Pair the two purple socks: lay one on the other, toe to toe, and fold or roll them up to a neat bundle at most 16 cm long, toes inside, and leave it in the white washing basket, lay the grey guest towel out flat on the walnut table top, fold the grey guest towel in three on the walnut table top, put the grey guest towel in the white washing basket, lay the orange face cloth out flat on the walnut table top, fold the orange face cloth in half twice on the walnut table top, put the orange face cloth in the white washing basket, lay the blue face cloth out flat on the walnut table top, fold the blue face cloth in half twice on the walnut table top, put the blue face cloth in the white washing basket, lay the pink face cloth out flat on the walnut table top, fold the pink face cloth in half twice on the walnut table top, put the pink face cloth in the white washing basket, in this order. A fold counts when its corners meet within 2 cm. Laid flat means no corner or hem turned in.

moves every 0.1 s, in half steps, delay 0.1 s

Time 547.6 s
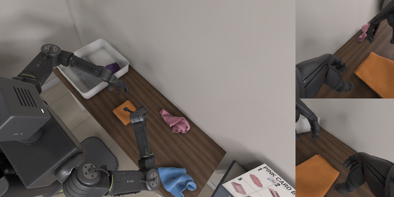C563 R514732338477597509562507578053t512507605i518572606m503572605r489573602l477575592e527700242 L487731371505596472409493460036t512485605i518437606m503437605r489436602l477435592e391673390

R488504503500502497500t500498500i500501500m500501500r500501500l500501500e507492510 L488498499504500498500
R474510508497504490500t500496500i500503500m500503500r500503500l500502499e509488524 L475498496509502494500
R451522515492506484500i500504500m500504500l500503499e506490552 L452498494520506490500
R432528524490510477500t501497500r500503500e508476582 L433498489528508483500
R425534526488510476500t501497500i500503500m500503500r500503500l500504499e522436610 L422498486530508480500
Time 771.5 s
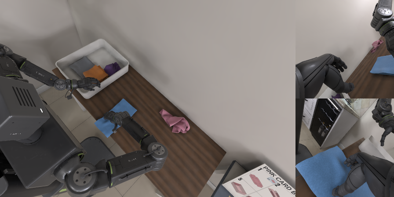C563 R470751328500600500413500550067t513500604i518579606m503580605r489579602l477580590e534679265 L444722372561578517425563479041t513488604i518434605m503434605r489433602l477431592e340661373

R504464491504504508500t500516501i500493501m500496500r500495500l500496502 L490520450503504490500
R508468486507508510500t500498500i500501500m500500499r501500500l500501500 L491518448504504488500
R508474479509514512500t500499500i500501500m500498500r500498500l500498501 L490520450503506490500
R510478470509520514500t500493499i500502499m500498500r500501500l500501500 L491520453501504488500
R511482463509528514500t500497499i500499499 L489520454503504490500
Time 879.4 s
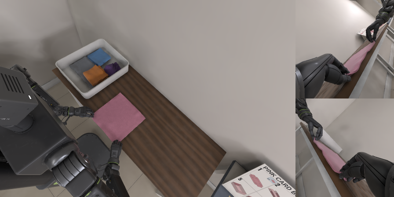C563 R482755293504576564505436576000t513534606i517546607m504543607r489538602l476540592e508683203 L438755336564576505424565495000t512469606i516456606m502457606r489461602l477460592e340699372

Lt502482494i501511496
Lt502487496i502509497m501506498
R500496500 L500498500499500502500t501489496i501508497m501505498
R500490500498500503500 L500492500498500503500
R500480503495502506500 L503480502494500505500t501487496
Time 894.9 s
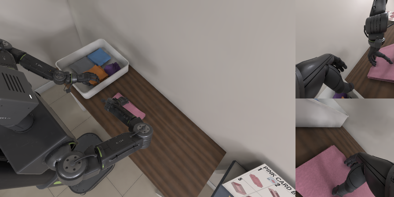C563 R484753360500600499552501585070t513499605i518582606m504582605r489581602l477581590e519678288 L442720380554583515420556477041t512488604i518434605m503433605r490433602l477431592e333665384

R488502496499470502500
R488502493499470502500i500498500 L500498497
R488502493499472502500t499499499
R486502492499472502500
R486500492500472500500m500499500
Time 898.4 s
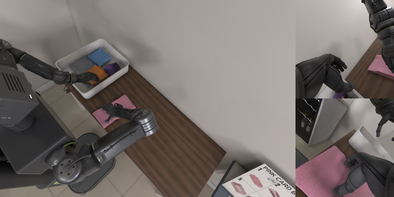C563 R464754343501600499426501567069t512498605i517580605m503580605r489580602l477581590e518653296 L442720380554583515420556477041t512488604i518434605m503433605r490433602l477431592e333665384

Ri501503500
hold
R498502496500498500500
R495502494500494500500
R490502487500490500500
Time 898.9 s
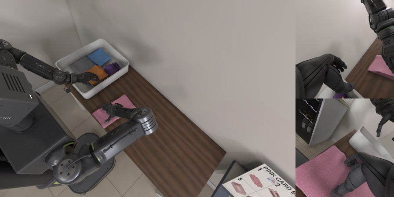C563 R464754342501600499425501566072t513497605i518582605m503582605r489581602l477581590e518653297 L442720380554583515420556477041t512488604i518434605m503433605r490433602l477431592e333665384

R484500478500486500500t500503500i500499500m500499500r500496500l500498501
R477500470500484500500t500508501i500496501m500497501r500495500l500497501
R479502472500488500500t500511501i500494501m500495500
R482502477500492500500t500507500r500498500l500498501
Rt500502500i500498500m500498500r500498500
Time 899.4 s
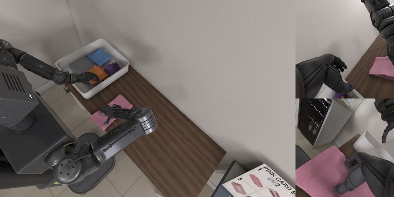C563 R460754338501600500420501559060t512506605i517578606m503578605r489576602l477577591e518653297 L441720380554583515420556477041t512488604i518434605m503433605r490433602l477431592e333665384

Rr500497500l500498501
R498502496t501499500i500499500m500498501r500497500l500497501
Rt501498499m500499500
Rt501497499i500500499
hold
Rt500497500i501501499m501501500r500502500l500502499
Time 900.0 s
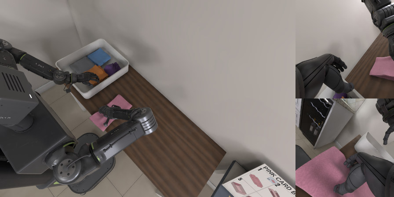C563 R459754338501600500419501559062t512503604i517578605m503577605r489573602l477574592e518653297 L441720380554583515420556477041t512488604i518434605m503433605r490433602l477431592e333665384

R498502496498502499500i501501500r500504500l500504499
R498502496498504499500t500494500i501504500m501505500r500509500l500508497
R496500495t501497500i500501500m500502500r500505500l500504499
R496500495500506500500t501494500i500505500m500506501r500506500l500505498
R496502495500506500500t501496500i500503500r500502500l500502499
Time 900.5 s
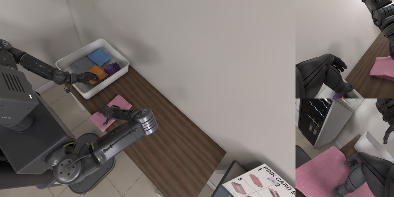C563 R459754337501600499421501561072t513497605i518582605m503581605r489582603l477582589e518654296 L441720380554583515420556477041t512488604i518434605m503433605r490433602l477431592e333665384

R496502495t501495500i500505500m500506501r500503500l500503499
R499502494500504500500i500504500m500505500
R498502496m501505500
hold
Rt500503501i500499500m501500500r500496500l500498501
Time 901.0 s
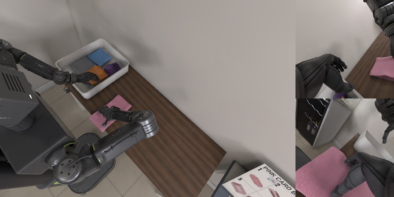C563 R459754337501600499422501563078t513494605i517585606m503584605r489583603l477583589e519656295 L442720380554583515420556477041t512488604i518434605m503433605r490433602l477431592e333665384

Rt500510502i500495501m500497500l500497501
Rt500516502i500492501m500495500
Rt500514502r500498500
Ri500494501l500499501
Rt500502499i500497500r500498500
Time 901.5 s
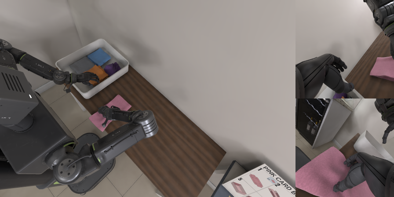C563 R459753337501600499422501563060t513507607i517579606m503580605r489579603l477580590e519656295 L441720380554583515420556477041t512488604i518434605m503433605r490433602l477431592e333665384

Rt500498499i500499500
Rt500495499i500501500m500501500
Rm500499500r500498500l500498501
Rt500496499
Rt500496499i500501499
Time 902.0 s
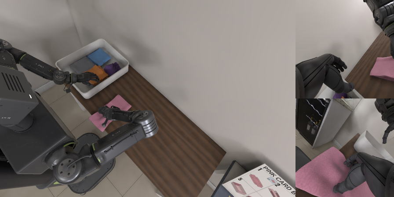C563 R459754337501600499422501563065t513502605i517579606m503580605r489576602l477577591e519656295 L441720380554583515420556477041t512488604i518434605m503433605r490433602l477431592e333665384

Rm500500501
R501500498r500499500 L498500496501500498500
R502492497m500499500 L497504490502500497500
R501482496502500501500 L492508481503502492500
R502470494505500504500t500499500 L487516468505504486500
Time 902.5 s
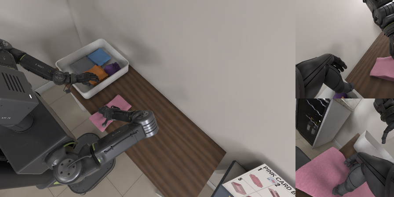C563 R459752337500600500422501563068t513500605i517580605m503580605r489575602l477577591e519654294 L441721379556581516422558478041t512488604i518434605m503433605r490433602l477431592e333665384

R504462491507502508500t500499500 L483520457506504482500
R509464484508506509500t500498500i500501500m500501500r500502500l500502499 L482522451504504481500
R511470476510512513500i500501500r500504500l500504499 L481522448504504481500
R513474467512518514500r500505500l500505498 L483524447503506482500
R514478458515522516500t500503500i500497500m500498500r500501500l500502499 L484524448504506485500
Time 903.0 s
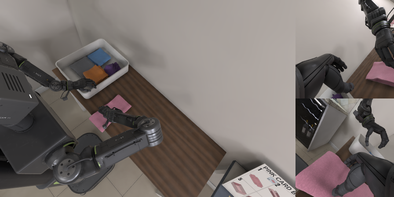C563 R460745334493600506427491567071t512498605i517581605m503580605r489579603l477580590e526656281 L437725369567573517430569482041t512488604i518434605m503433605r490433602l477431592e333670383

R516480452518528516500m500499500e534566363 L484524448502506487500
R516484449518532516500t500499500i500499500m500499500r500500499l500501500e522574348 L486522449502504487500
R514486448520534517500t500503500i500497500m500497500r500497500l500498501e502584338 L485522451502504487500
R511490448521536516500t500503500i500498500m500499500r500495500l500495502e485584338 L485522454502504487500
R510494450522534514500t500498499i500499500m500499500r500499500l500499500 L487524455503504490500
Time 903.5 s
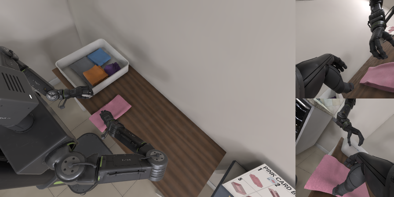C563 R463741323484596525449471581063t513502605i517577605m503577605r489575602l477577591e530672249 L434730358575564516437577487041t512488604i518434605m503433605r490433602l477431592e334678381

R505498454523532512500t500502499i500495500m500495500r500496500l500497501 L488524456503504490500
R500502460524528511500t500503500r500497500l500497501 L490524457502504491500
R496504462524526511500t500505500i500495500m500495500r500496500l500496501 L490524460502504491500
R492506464526526509500t500502500i500499500m500499500 L491522463500504493500
R491506463526526509500t500507500i500497500m500499500r500498500l500498500 L491522463500504493500
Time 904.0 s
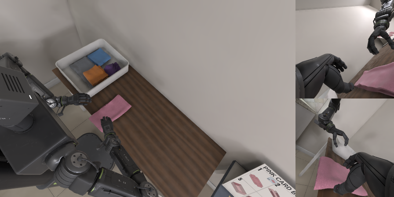C563 R463741316483589543468454583054t513505604i517572605m503572605r489572602l477573592e518686221 L432735350579559515442581489041t512488604i518434605m503433605r490433602l477431592e335685378

R489508464527524508500t500503500i500498500m500498500 L493522462502504494500
R488510466527524508500m500499500r500498500l500498500e392546404 L492522464502504494500
R488514466524522505500t500506500i500496500m500497500e385540413 L494520465501504496500
R489518469522522504500t500503500i500498500m500497500r500498500l500498500e396530432 L493520470501504496500i500501500m500501500r500501500l500501500
R489520469522522504500t500504500i500498500m500498500r500498500e437514460 L493522472501504496500
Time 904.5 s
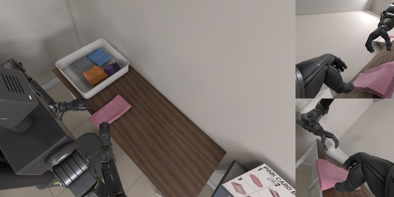C563 R462742309488578561485438577044t513512605i517567605m503569605r489569602l477570592e497695201 L431740342582555513446583492041t512488604i518434605m503434605r490433602l477432592e337692375

R486518472525522504500t500501500m500498500 L493526472501502496500
R485516476528520503500t500502500i500498500m500499500r500498500l500499500 L493528472499502494500
R487518480529520502500t500507499i500495499m500498499r500498500l500498500 L492532474500502493500t500499500
R488526483529520502500t500501500i500499500m500499500 L491536476500502493500
R488536486530520500500t500505500i500497500m500497500r500498500l500498500 L490542477502500494500m500501500r500501500
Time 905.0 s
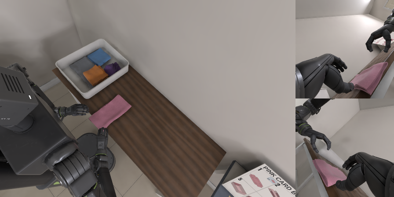C563 R459747304499562579499421562037t513516604i517564605m503567605r489566602l477568592e491698200 L429747335586550512450586493040t512487604i518435605m503434605r490434602l477432592e339698372

R488548489528520499500t500497500i500501500m500498500 L488546479502500494500l500501500
R490554490527518498500t500498500 L489550482502500494500
R493546492521514498500 L492542487501500496500
R495534496514510498500 L494532491
R497520498
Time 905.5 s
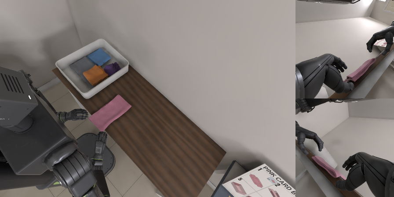C563 R458756303508548588504412547038t513514604i517565605m503565605r489565602l477567592e483708204 L428756332588547512454588494039t512487604i518435605m503435605r490435602l477433592e343705367

R500510500503502500500 L498508499
R500502500 L500502500500500500500
hold
hold
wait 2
L499500502
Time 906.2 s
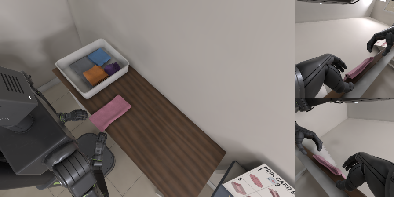C563 R458757303509546588505411546038t513514604i517565605m503565605r489565602l477567592e482709205 L427757332587547512454588494039t512487604i518435605m503435605r490435602l477433592e343706367

R502500501
hold
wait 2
R500500503 L504500501
R500500507 L509500502
R501502516 L516502502
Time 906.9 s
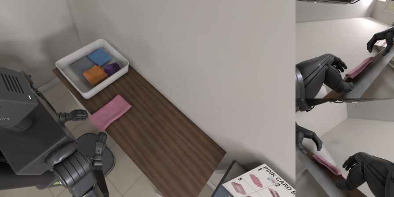C563 R458757304509546588505411546038t513514604i517565605m503565605r489565602l477567592e482709205 L428757333587547512454588494039t512487604i518435605m503435605r490435602l477433592e343706367

R503502522 L520502503
R502502527 L525502504
R502502527 L526502505
R503502525 L525502504
R503502522 L522502504
